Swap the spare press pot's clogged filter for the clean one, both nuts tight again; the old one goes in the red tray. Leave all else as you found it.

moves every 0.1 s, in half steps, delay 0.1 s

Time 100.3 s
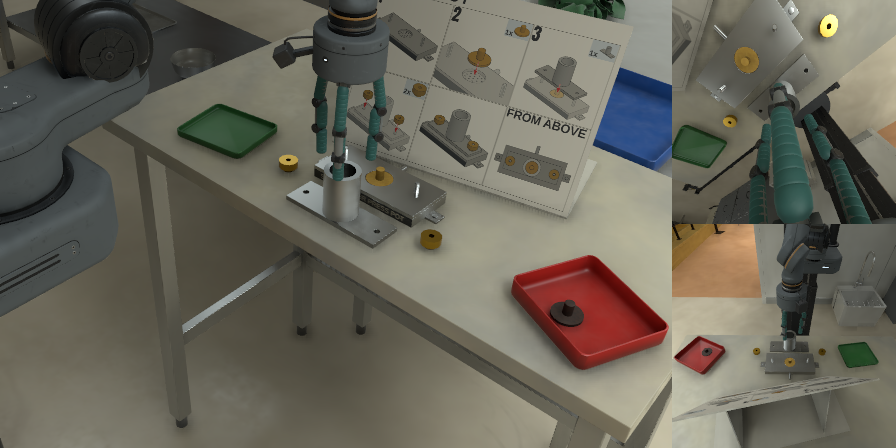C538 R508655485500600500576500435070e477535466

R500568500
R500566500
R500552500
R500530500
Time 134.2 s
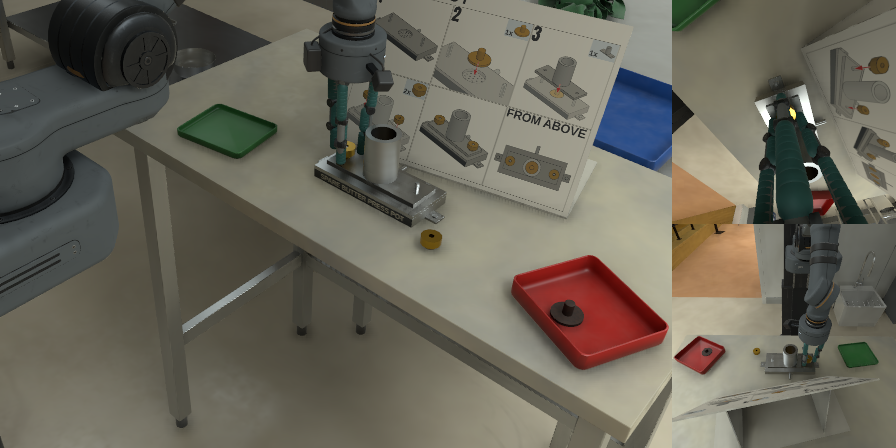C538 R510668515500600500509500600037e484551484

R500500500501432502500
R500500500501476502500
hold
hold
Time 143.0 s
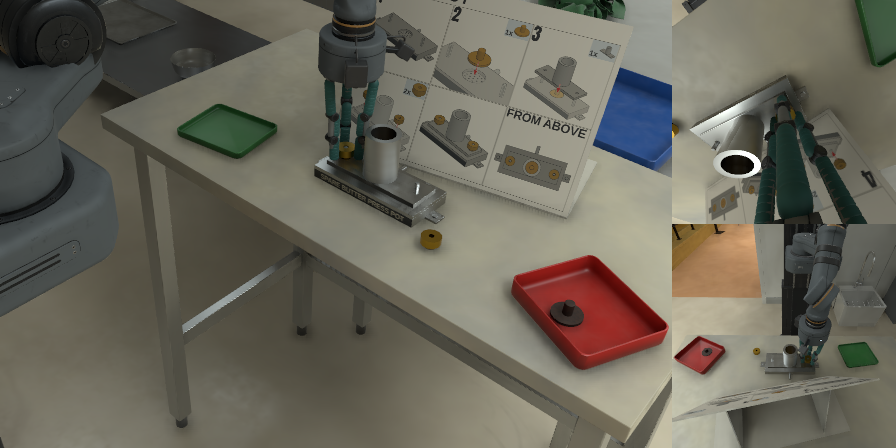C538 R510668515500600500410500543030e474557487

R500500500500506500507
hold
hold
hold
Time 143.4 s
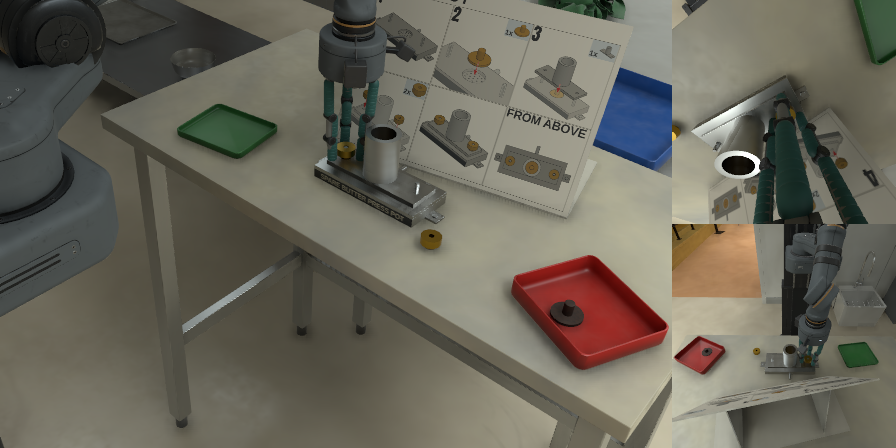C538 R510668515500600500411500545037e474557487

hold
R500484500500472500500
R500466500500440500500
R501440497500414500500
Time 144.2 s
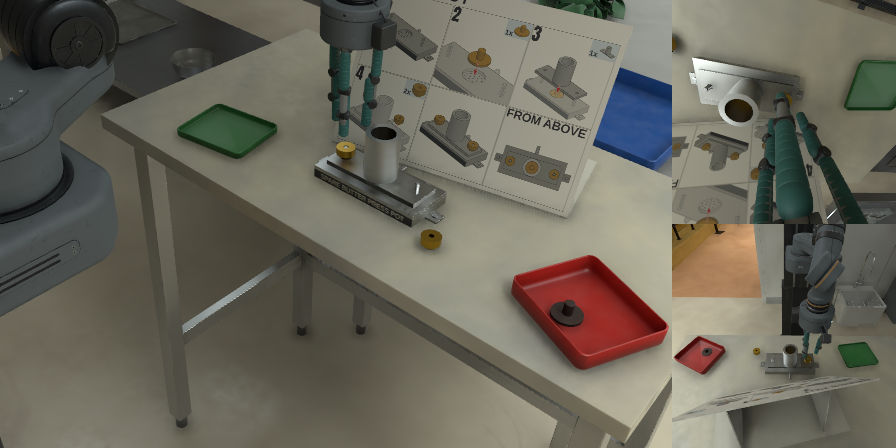C538 R511651513500600500410501457042e472544481

R541468441498388501500
R550488425501388502500
R556502414501388502500
R562516406501388502500
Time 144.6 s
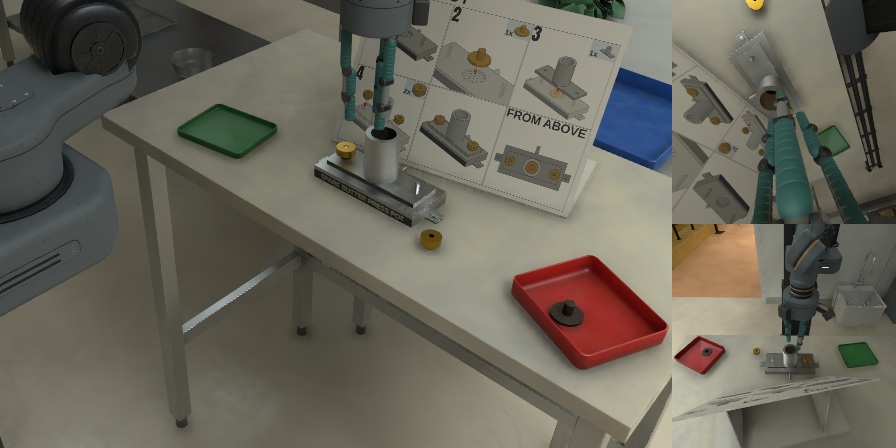C538 R521645499500600500471500404042e480539470

R564524405501388502500e554512449
R561534408500388500500e557516450
R556540414500388500500
R549550428500386500500
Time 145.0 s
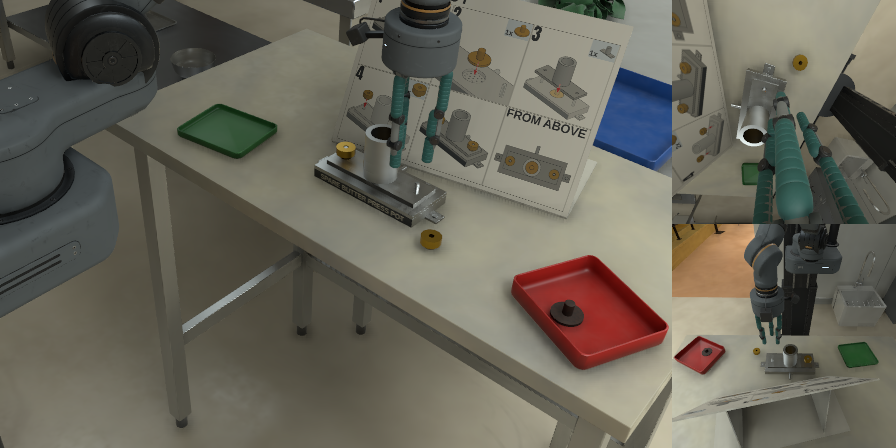C538 R534651479500600500552500415042e492542459

R539558442500390500500
R522556467500406500500
R510546486500430500500
R502528495501460497500
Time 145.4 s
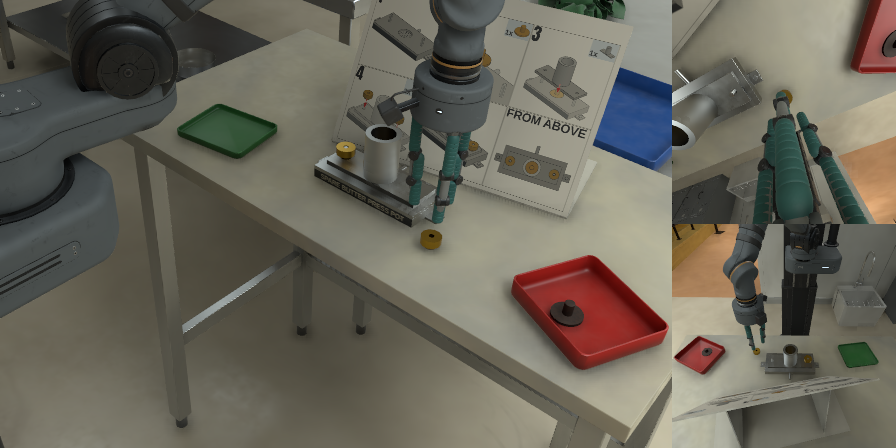C538 R541663469499600500596501473042e502549454

R501512497
hold
R500500500
hold
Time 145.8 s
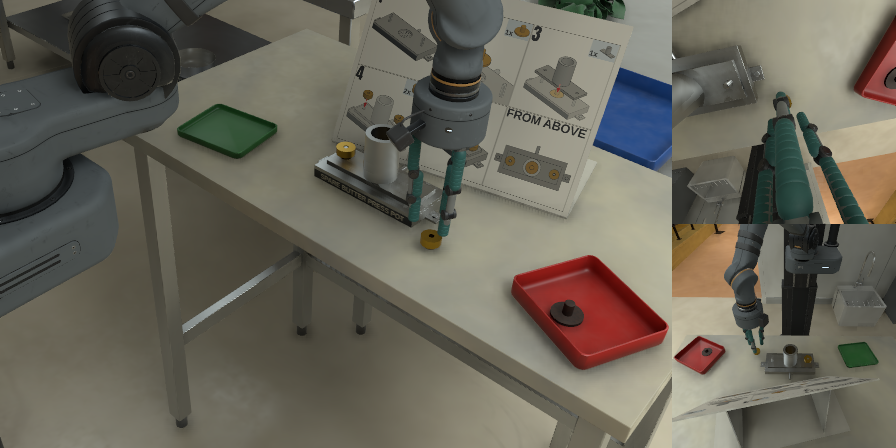C538 R542665468500600500599500484042e503549454

hold
hold
R500512500
R501524502
R501540502
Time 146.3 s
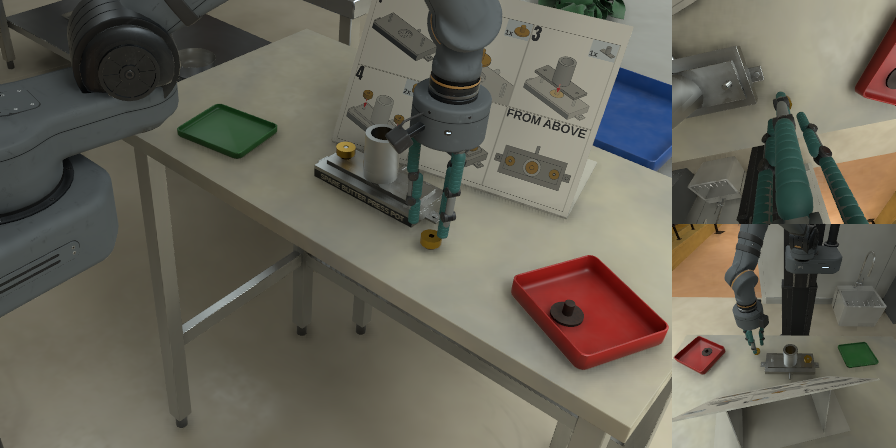C538 R541668468500600500599500484042e504551454

R503548501
R500538500
R500518500
hold
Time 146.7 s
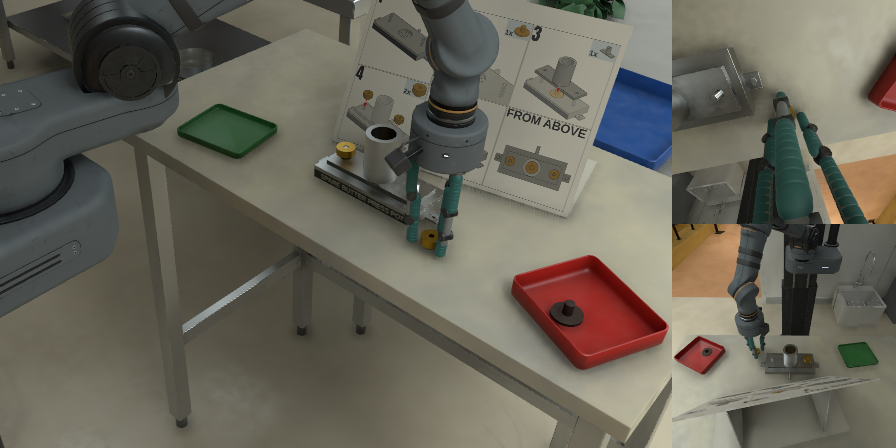C538 R542676468500600500599500484042e507556455

R500500500500500500500
hold
R500500500500500500460
R500500500500500500460
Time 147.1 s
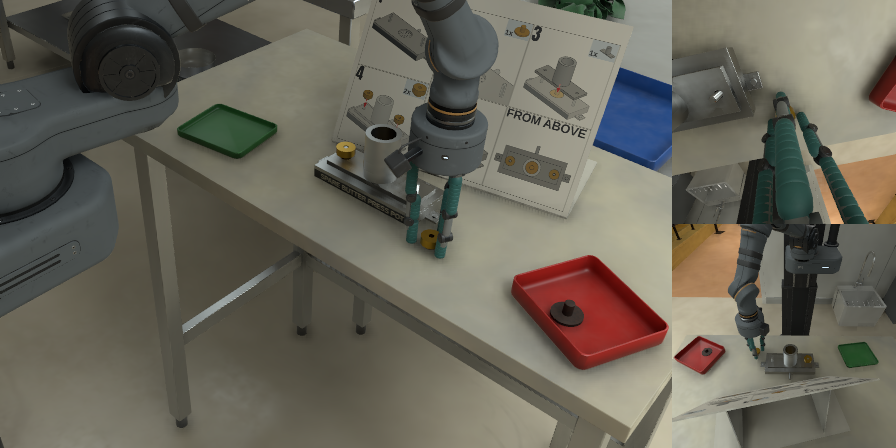C538 R542676468500600500599500484040e507556455

R498500501500500500460
hold
R500500500
hold
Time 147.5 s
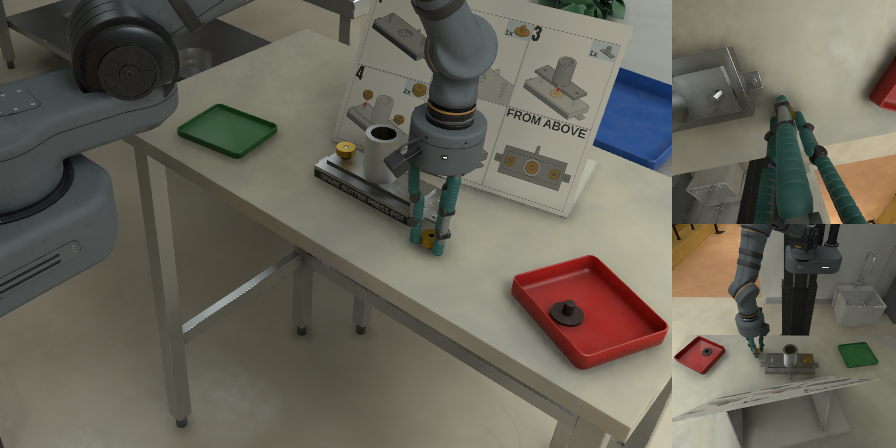C538 R542676468500600500599500484030e506556456

hold
hold
hold
hold
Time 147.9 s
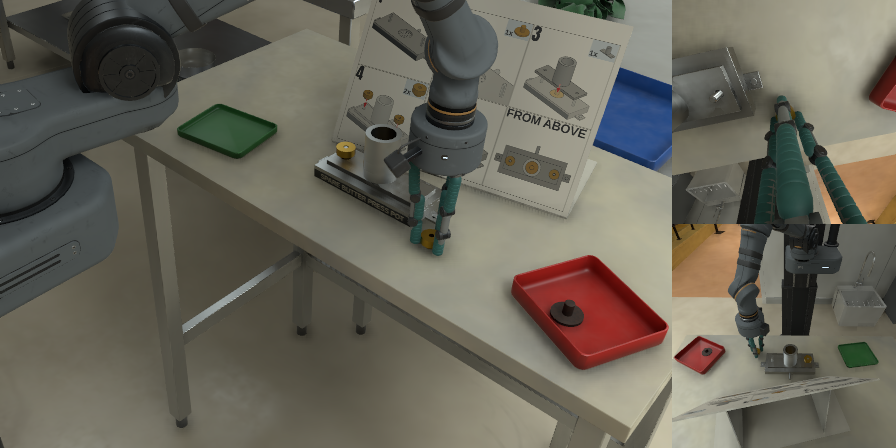C538 R542676468500600500599500484029e507556455

R500494500
R500488500500496500500
R499476504500472500500
R497468510500444500500
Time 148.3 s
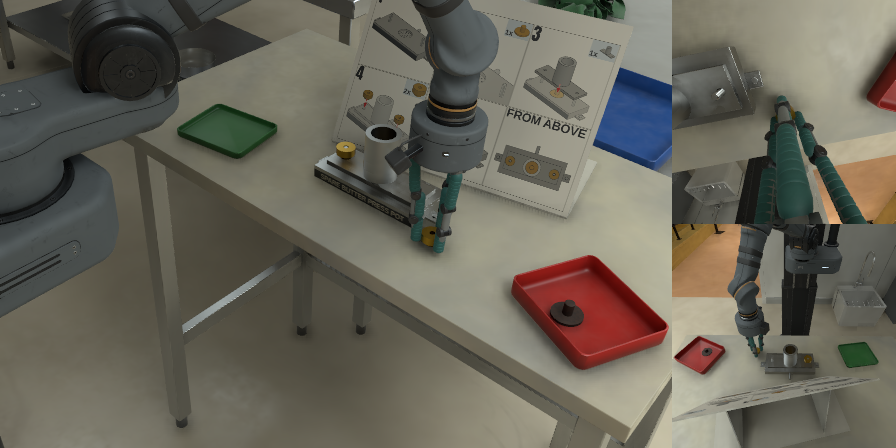C538 R542673469500600500600500492029e506554455

R497464520500416500500
R494466530500398500500
R493468545500390500500
R490472556501392502500
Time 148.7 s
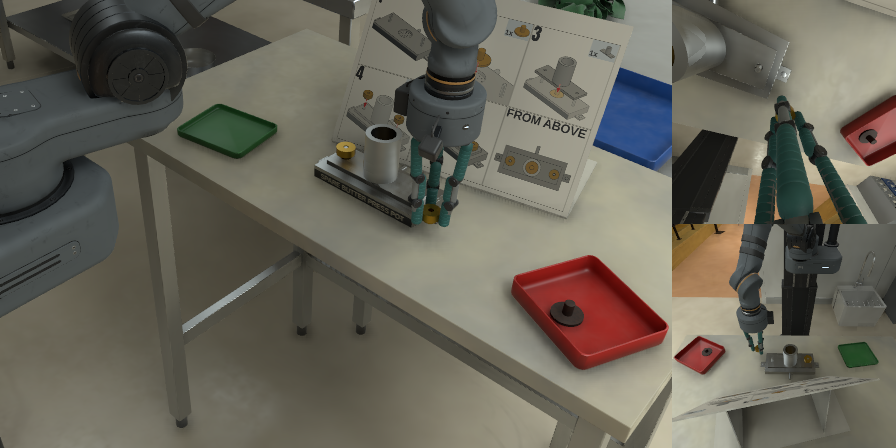C538 R540666475500600500581500559029e503549457

R490476561500390500500
R489484559500392500500
R492488549500408500500
R493492541501430502500
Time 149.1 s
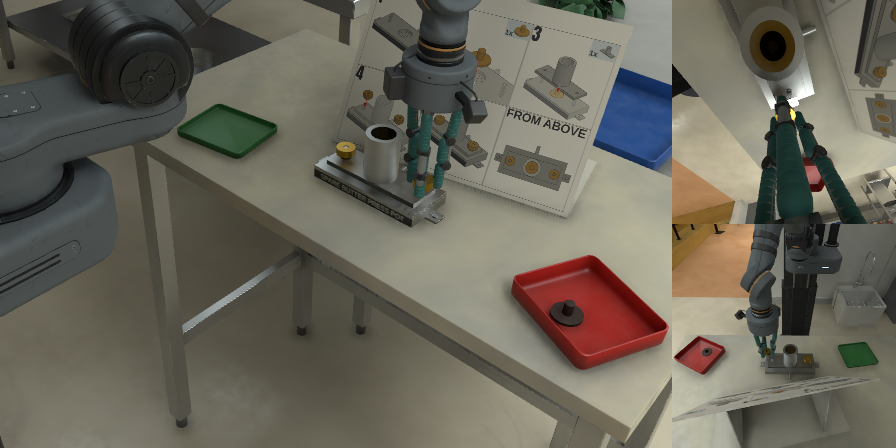C538 R538662488500600499516501599029e500550463

R497494527503460501500
R497496516502486499500
hold
hold
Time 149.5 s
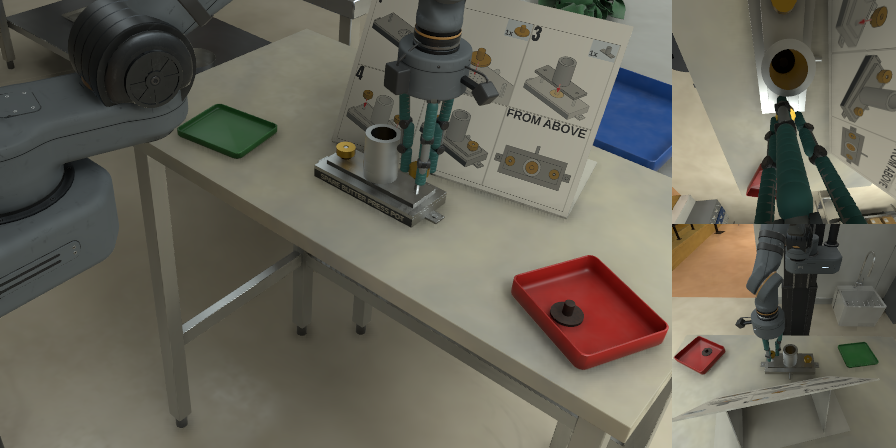C538 R537661492500600500498500600029e499550465

hold
R502508499
R500518500
R500522500
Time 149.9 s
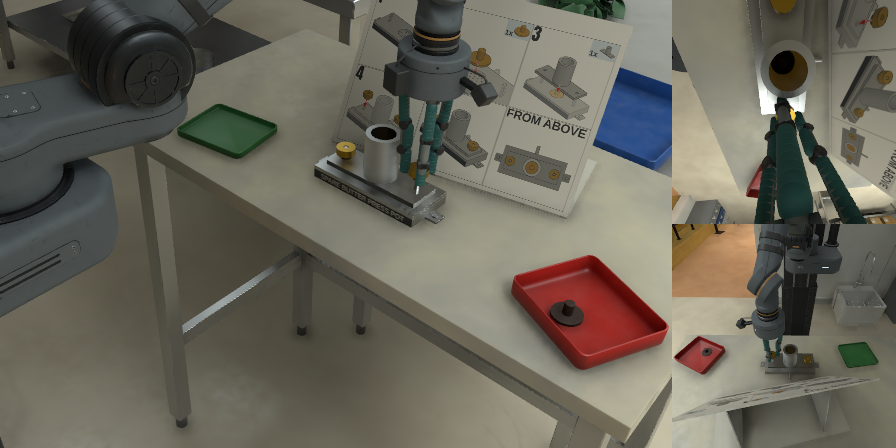C538 R537663492500600500498500600029e500551465

R500522500
R500520500
R500516500
R500510500
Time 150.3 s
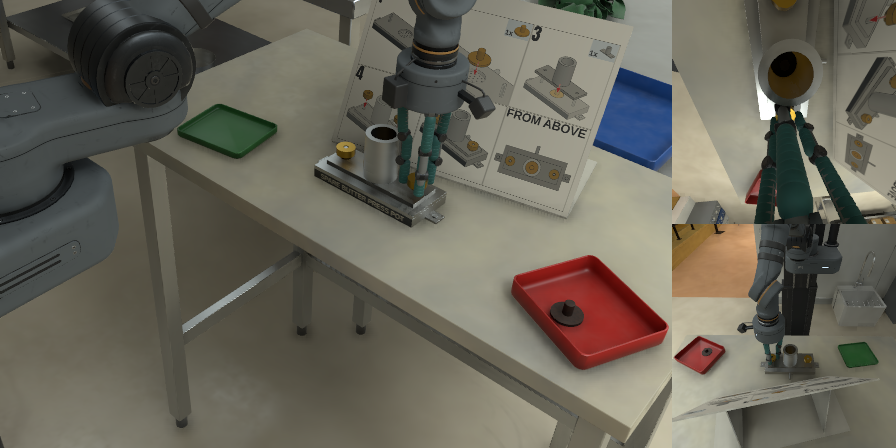C538 R537667492500600500499500600029e501554466

R500504500
hold
hold
R500504500500550500500
R500504500500598500500
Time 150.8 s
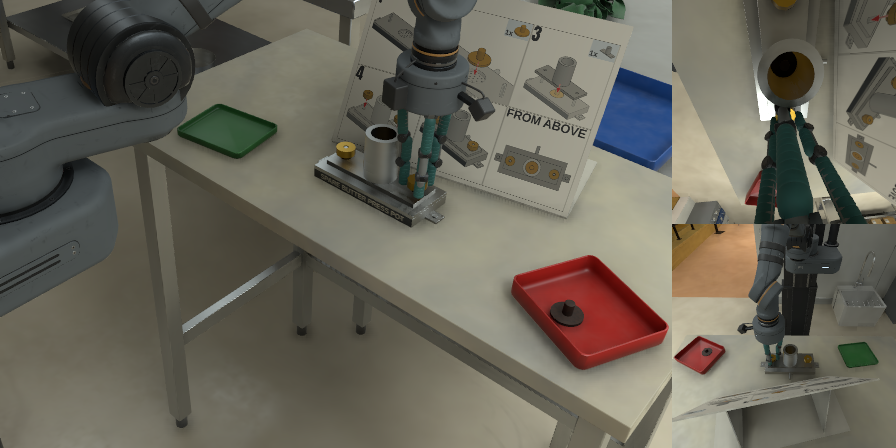C538 R537667492500600500503500600029e501554466

R500504500500618500500
R500504500500620500500
R500504500500620500500
R501504502498618501500
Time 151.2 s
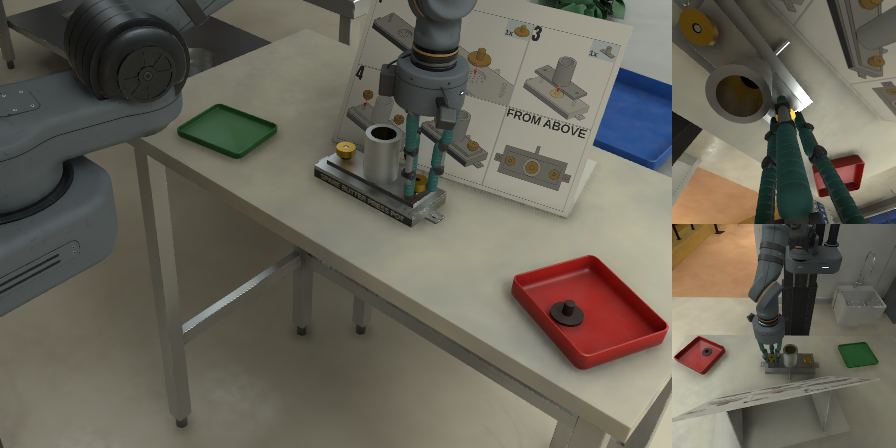C538 R537667492500600500578500563029e500554467

R501504502498620501500
R501504502500620500500
R501504502498618501500e489510512
R501504502498620501500
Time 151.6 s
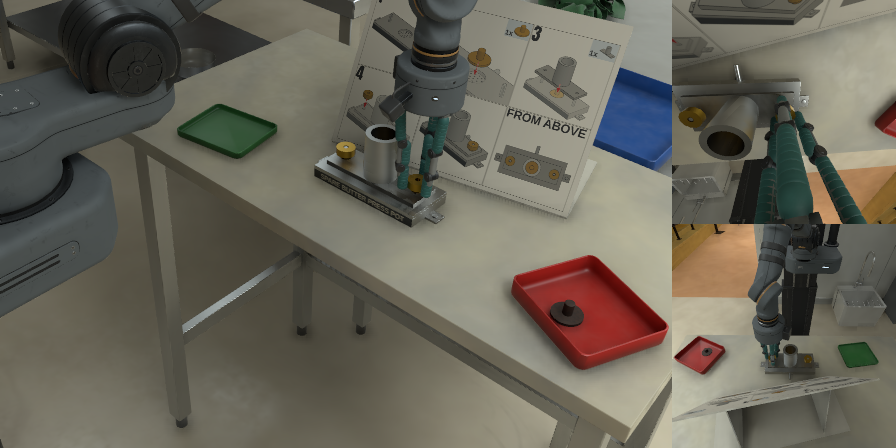C538 R537667492500600500598500480029e499555469

R501504502498620501500
R501504502498620501500
R501504502498618501500
R501504502498618501500
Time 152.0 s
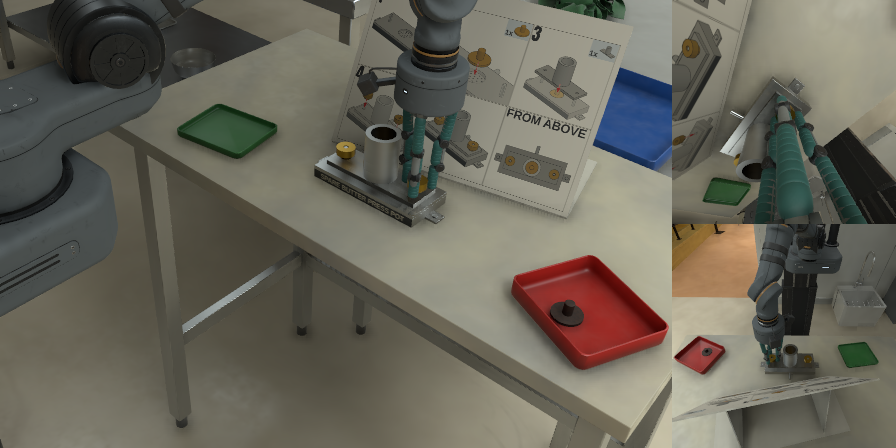C538 R537667492500600501546501411029e497556470

R501504502498620501500
R501504502498622501500
R501504502498620501500
R501504502498620501500
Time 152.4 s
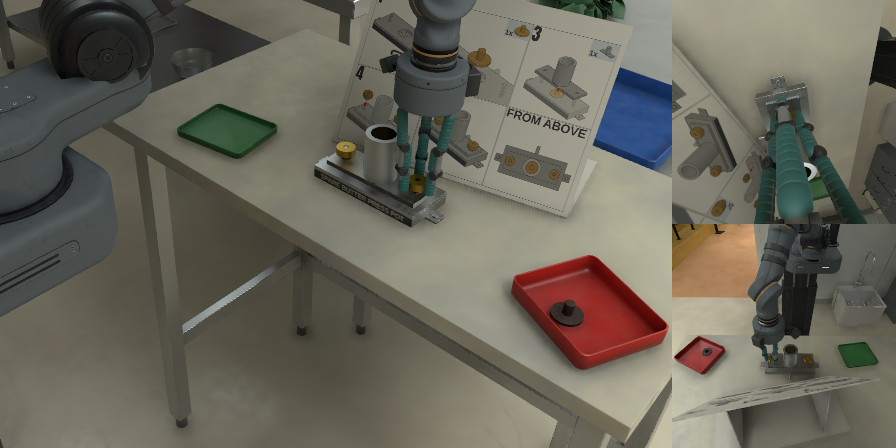C538 R537667492500600500460500408029e495558471

R501504502498618501500
R501504502498618501500
R501504502498620501500
R501504502498620501500
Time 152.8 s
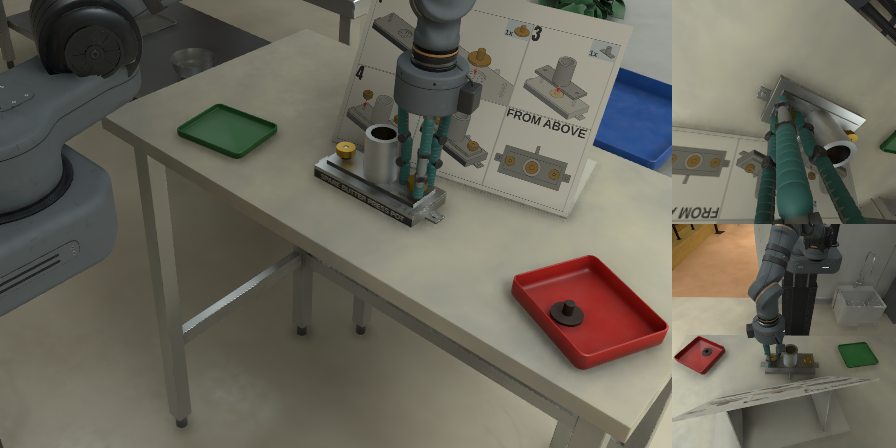C538 R537667491500600500404500473029e493560472

R501504502498620501500
R501504504498618501500
R501504504498620501500
R501504504498610501500
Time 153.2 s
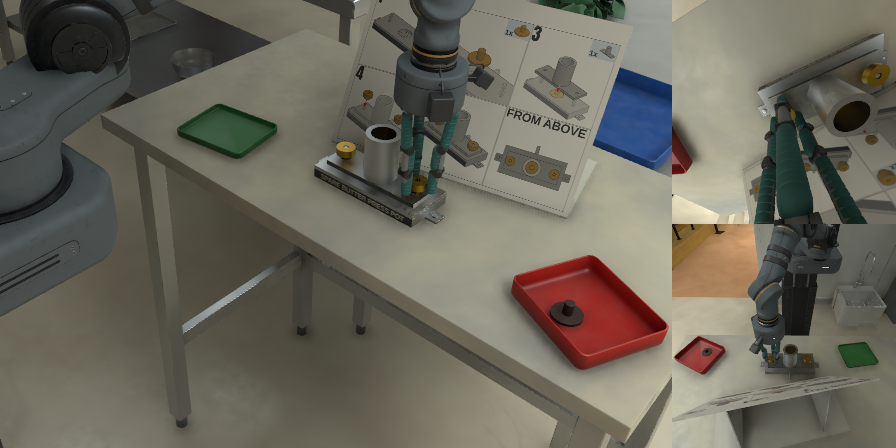C538 R537667491500600501418500557029e492562472

R501504504498570501500
R501504504498526501500
hold
hold
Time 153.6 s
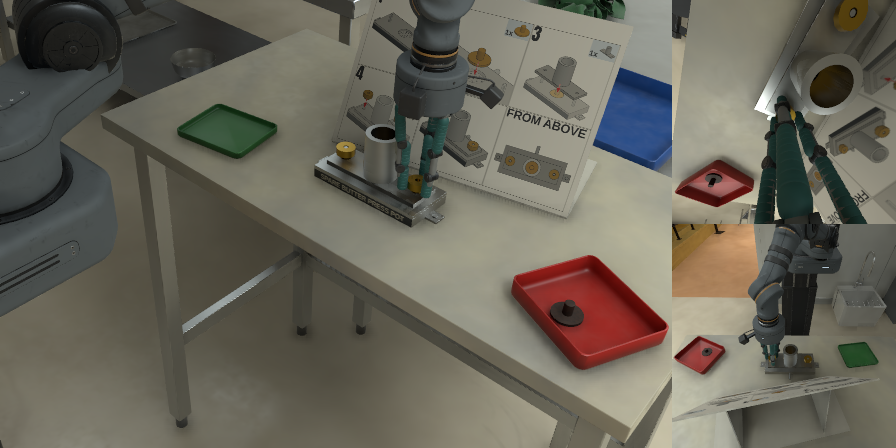C538 R537667491500600500449500586029e491563472

R501504504498500501510
R501504504498500501508
hold
hold
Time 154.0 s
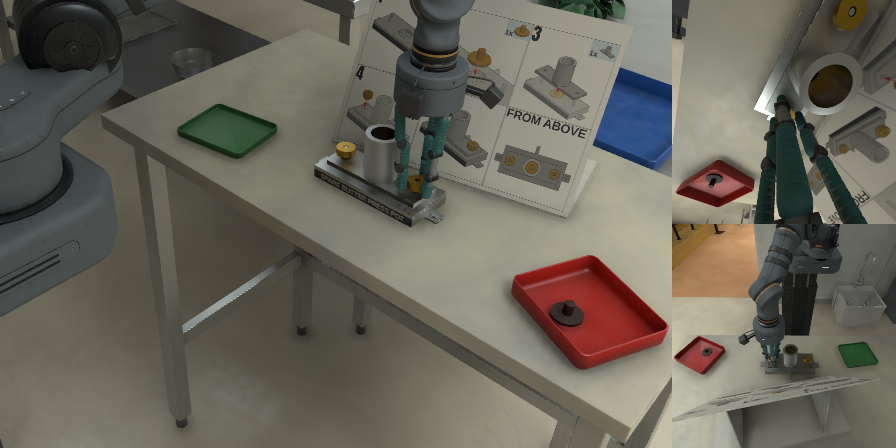C538 R537668492500600500449500586037e491563473

R499498498500492500500
R499498498503452501500
R500500500503406501500
R500502500500384500500
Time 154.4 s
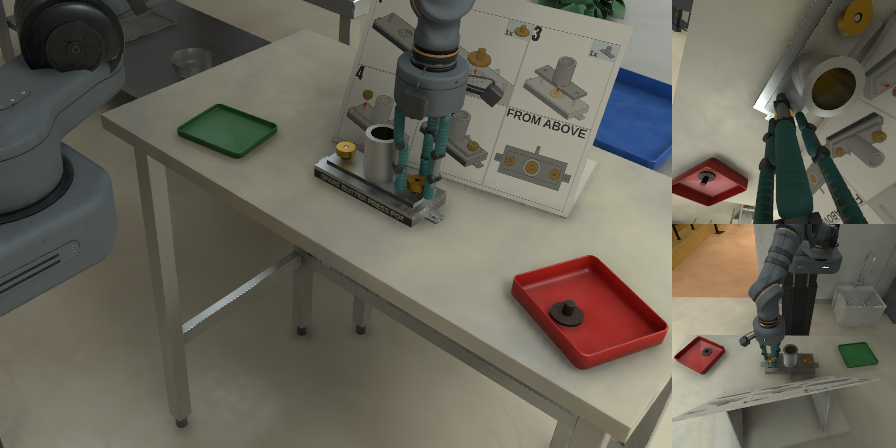C538 R537668492500600500429500571038e492562472

R500500500500382500500
R500498500500382500500
R501500497502382499500
R499500498501384502500
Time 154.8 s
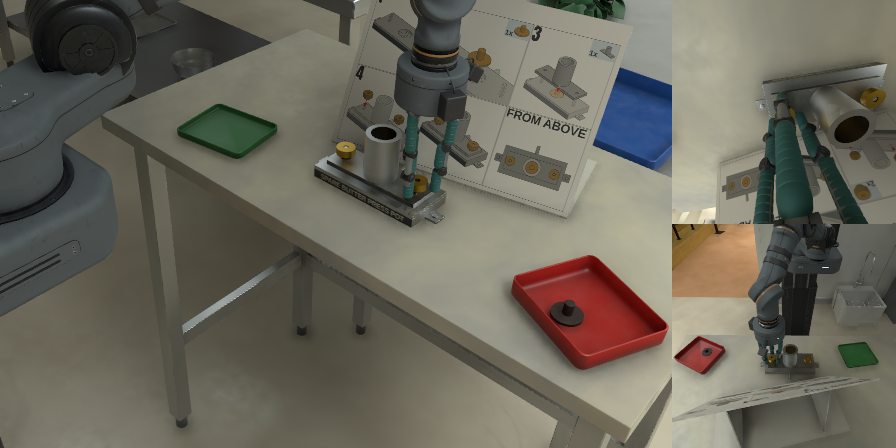C538 R537668492500600500401500489037e494560472

R500500500501384502500e506498498
R500500500501382502500
R498500501503382501500
R500498500502380499500
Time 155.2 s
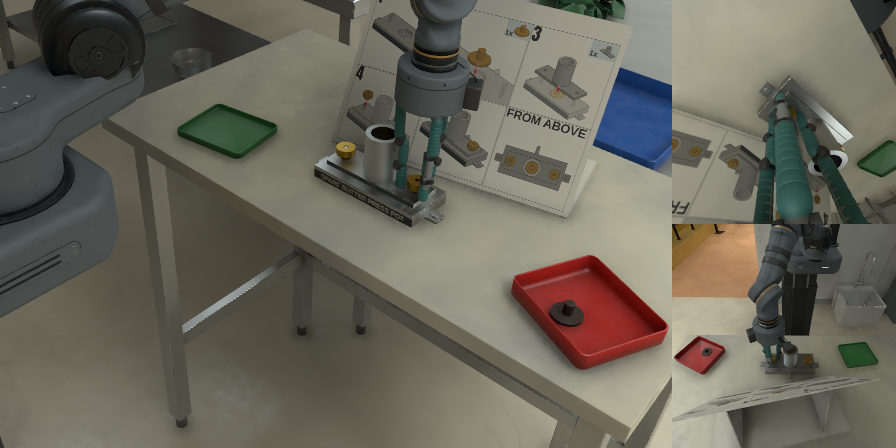C538 R537668492500600500444500417037e495558471

R501500497500382500500
R499500498501382502500
R500500500501382502500
R500500500501382502500
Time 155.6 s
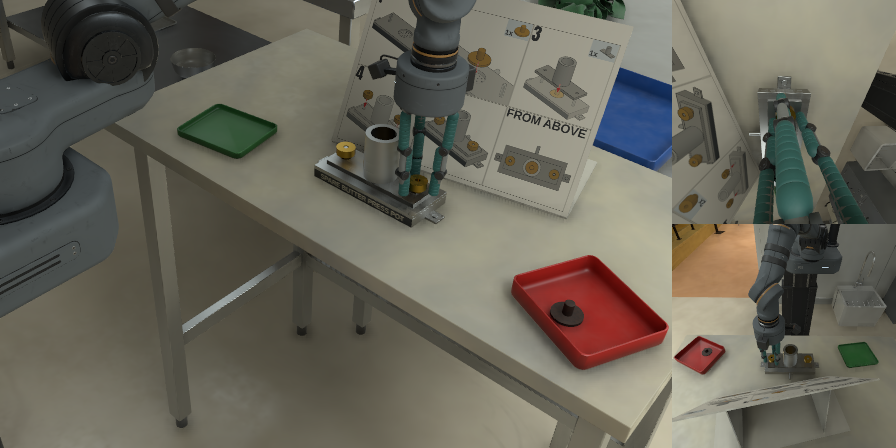C538 R537668492500600500530500405037e497556470

R500500500501382502500
R500500500503382501500
R500500500502382499500
R499498498500382500500
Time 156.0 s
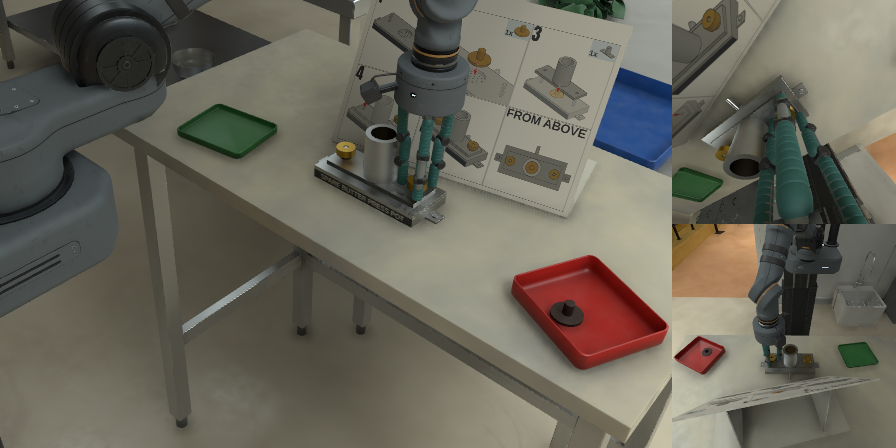C538 R538668492500600500593500463037e499555469

R500498500501382502500
R500500500501382502500
R499502498501384502500
R499500498500382500500
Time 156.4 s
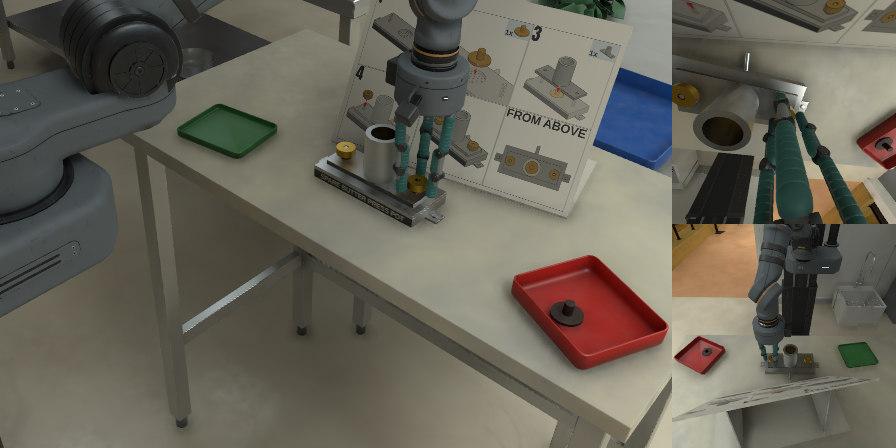C538 R537667492500600500588500548038e500554468

R500500500502380499500
R501498502503382501500
R500498500501392502462
R500500500500432500500
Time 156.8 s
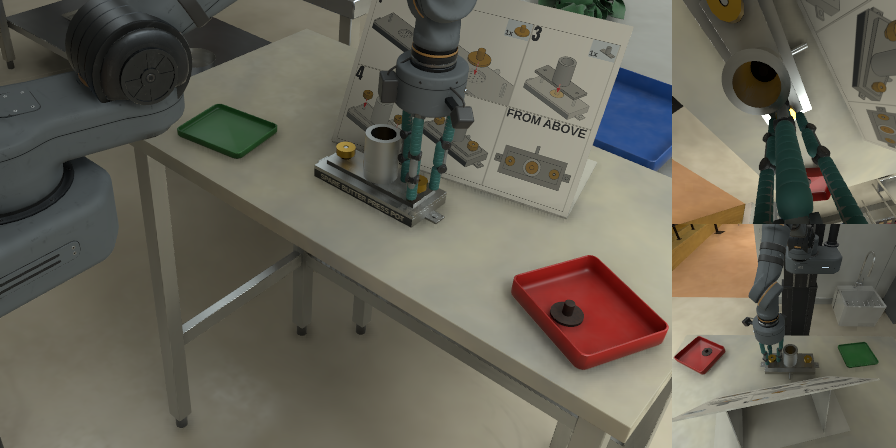C538 R537667492500600500519500598037e501554466

R500500500500474500500
R500500500
hold
hold
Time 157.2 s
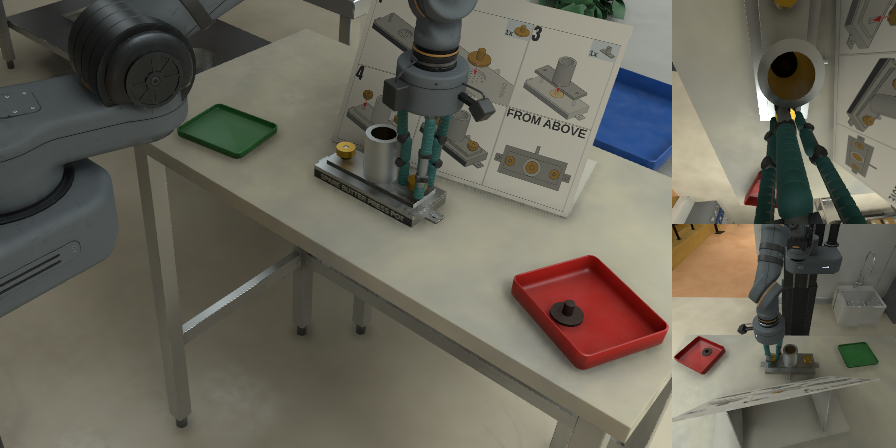C538 R537667492500600500498500600030e501554466

hold
hold
R499500498500508500500
R499500498500550500500
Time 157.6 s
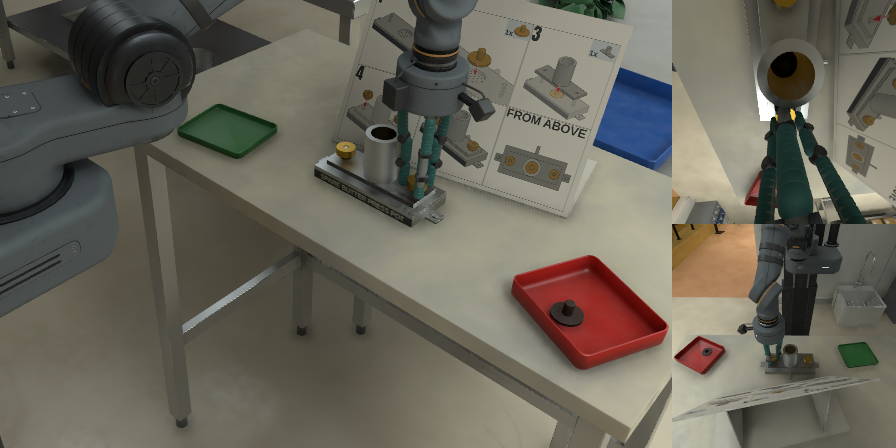C538 R537667492500600500499500600029e501554466

R500500500500594500500
R500500500500614500500
R500500500500618500500
R500500500498618501500
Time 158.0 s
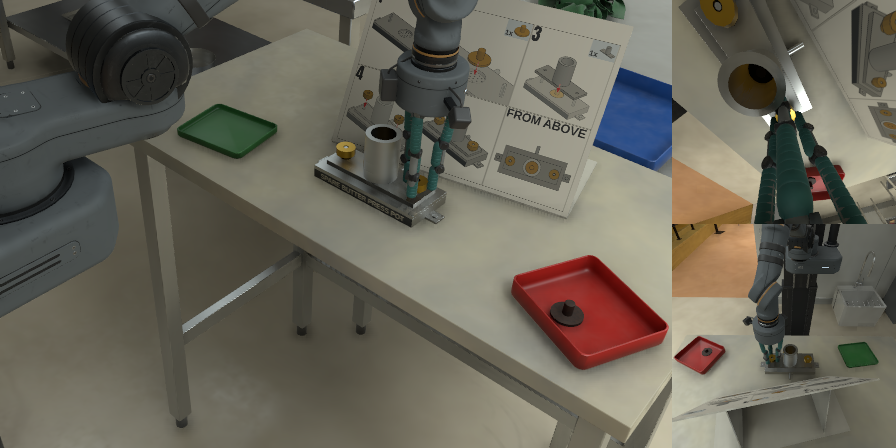C538 R537667492500600500562500578029e501554467

R500500500498618501500
R500500500497618499500
R500500500497618499500e488504513
R500500500498618501500
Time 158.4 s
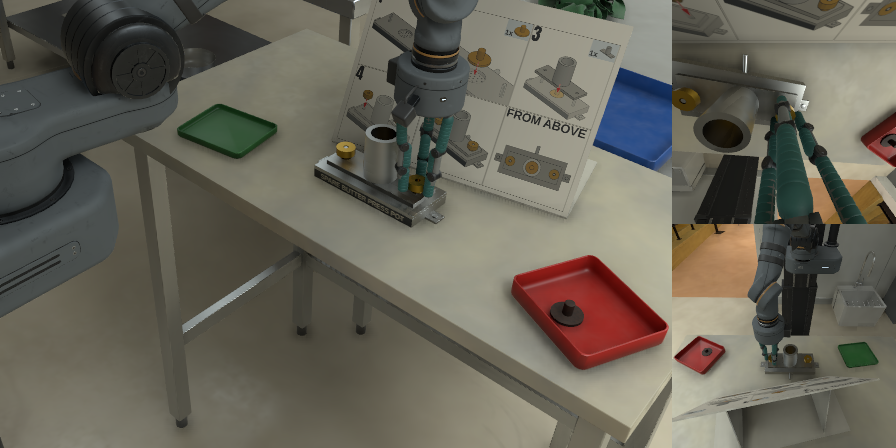C538 R537667492500600500600500501029e499555468

R500500500498618501500
R500500500498618501500
R500500500498618501500
R500500500498618501500
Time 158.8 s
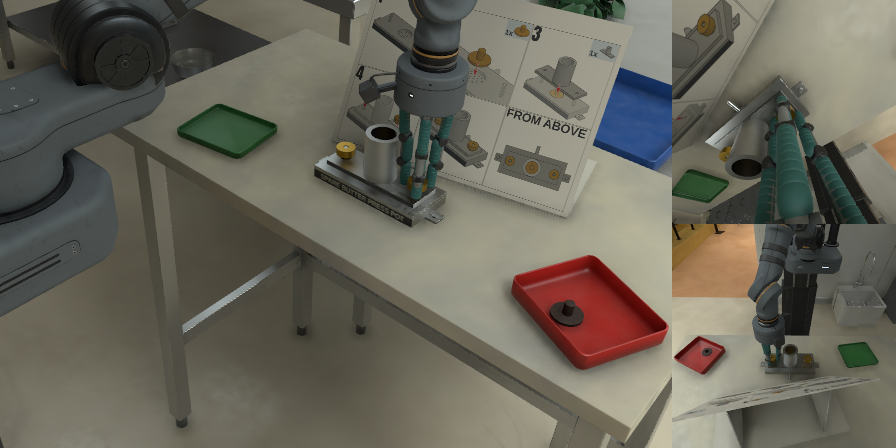C538 R537667492500600501564501423029e497556470

R500500500498618501500
R500500500498618501500
R500500500498618501500
R500500500498618501500
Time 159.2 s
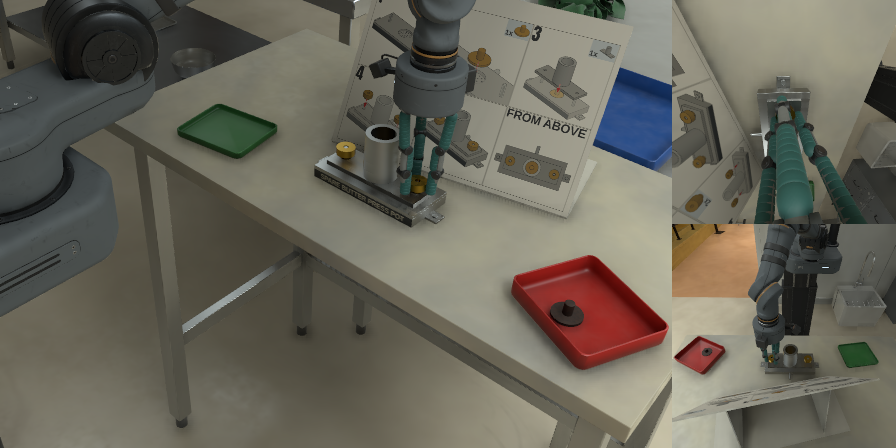C538 R537667492500600501481501402029e495557471

R500500500499618503500
R500500500499618503500
R501500502498618501500
R501500502500618500500
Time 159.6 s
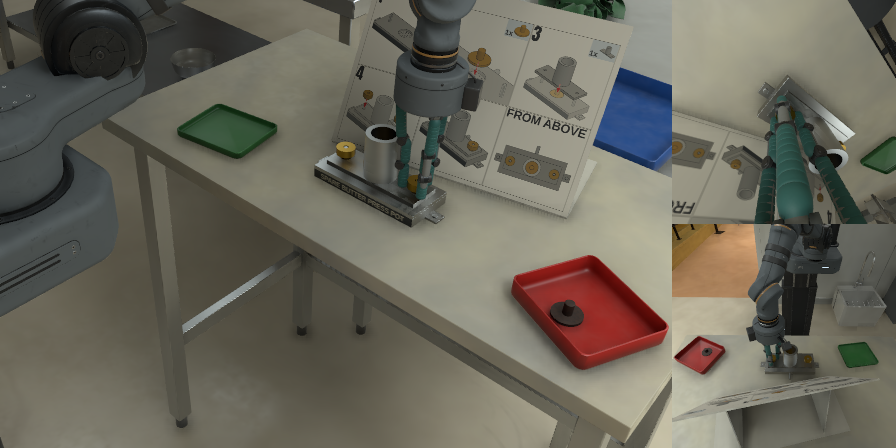C538 R537667492500600500412500452029e494559471

R501500502500618500500
R501500502498618501500e487518505
R501500502498620501500
R501500502498618501500
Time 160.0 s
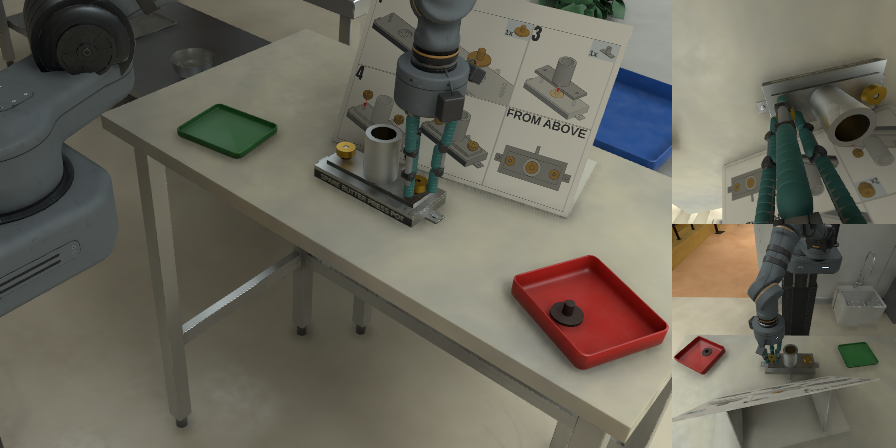C538 R537668491500600500408500538029e492562472

R501500502498610501500
R501500502498568501500
R501500502498524501500
hold
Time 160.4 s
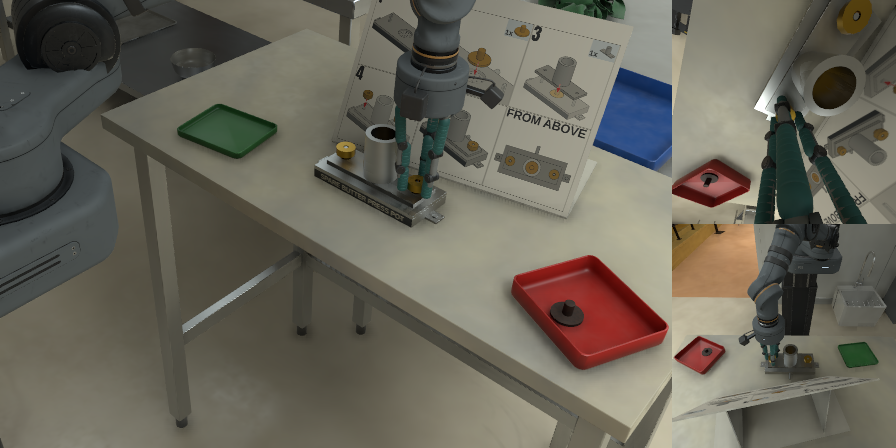C538 R537668491500600500448500586029e491564472

hold
R501500502498500501510
R501500502498500501508
hold
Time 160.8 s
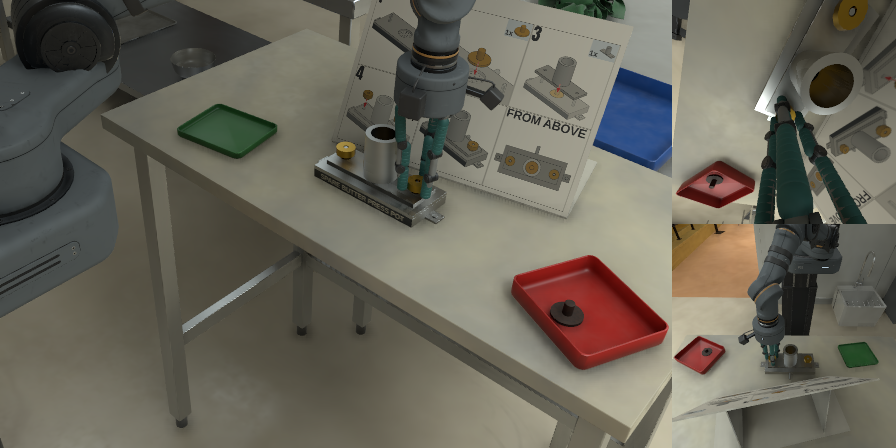C538 R537667492500600500449500586033e491564472

hold
R500500500500490500500
R500500500500450500500
R500500500500406500500
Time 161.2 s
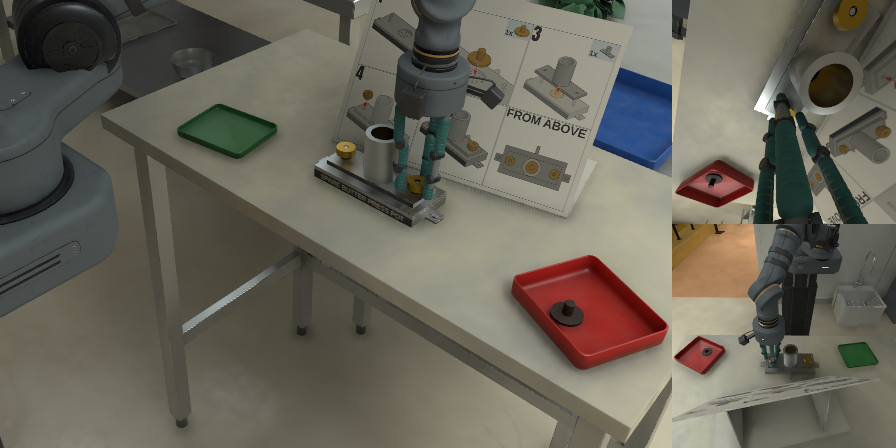C538 R537668492500600500443500582037e491563472

R500500500503386501500
R499500498503382501500
R499500498500382500500
R498500501500382500500
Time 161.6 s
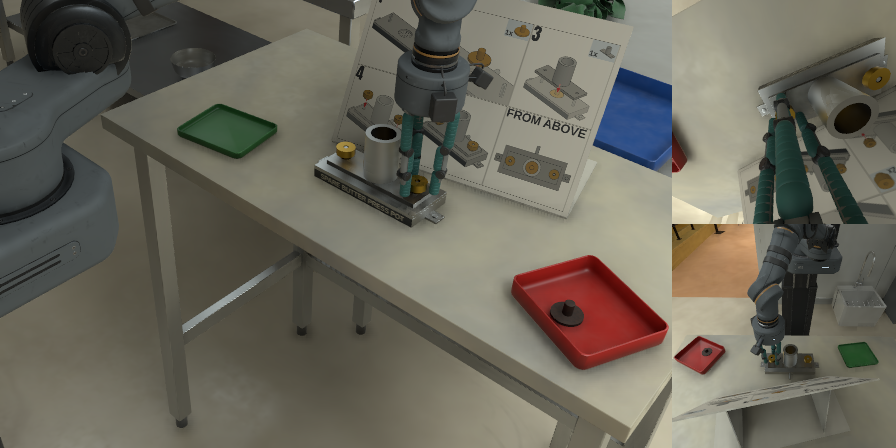C538 R537668491500600500401500513037e493561472

R500500500501382502500
R502500499501382502500
R502500499503380501500
R500500500503382501500
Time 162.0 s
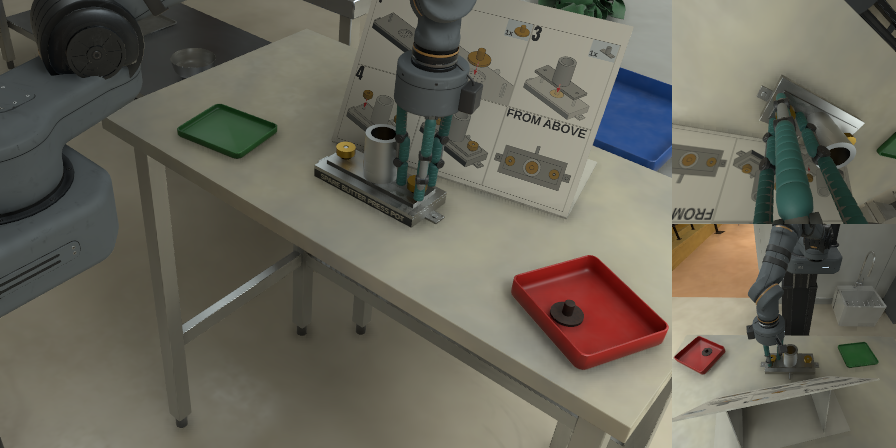C538 R538668492500600499428499431037e495559471

R497500499502382499500
R500500500500382500500
R500500500501384502500
R500500500501382502500
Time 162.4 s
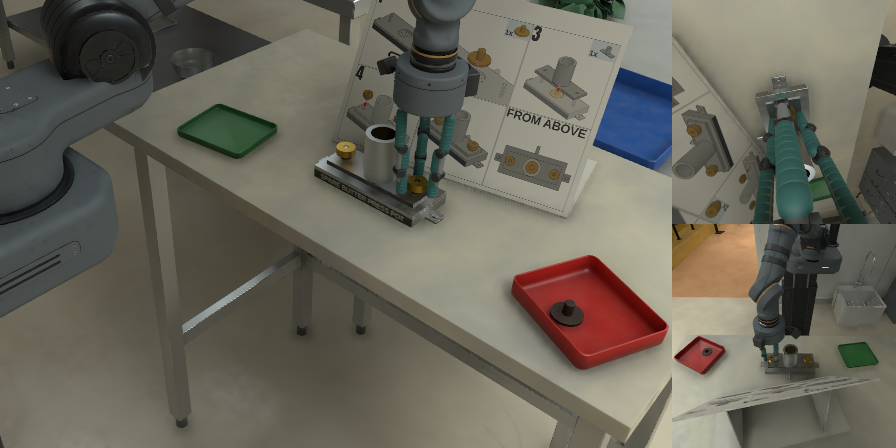C538 R537668492500600500508500400037e497557470

R499500498503382501500
R499500498501382502500
R500500500500382500500
R500500500500382500500
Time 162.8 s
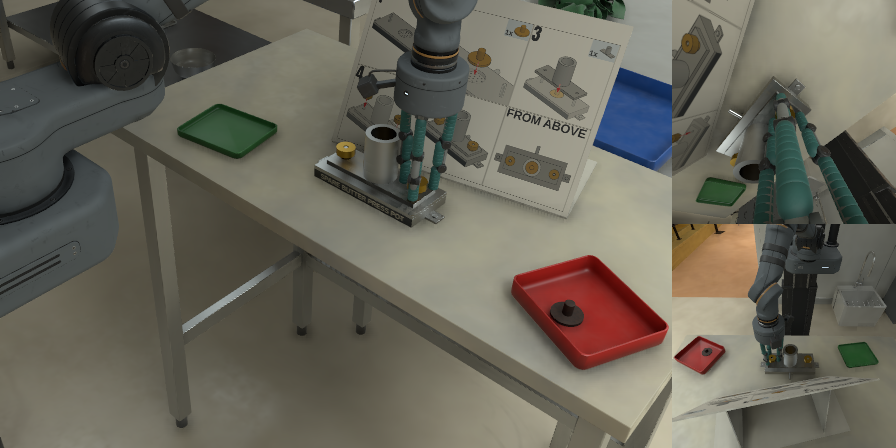C538 R537668492500600500582500443037e498555469

R500500500501382502500
R500500500501382502500
R500500500503382501500
R500500500503382501500
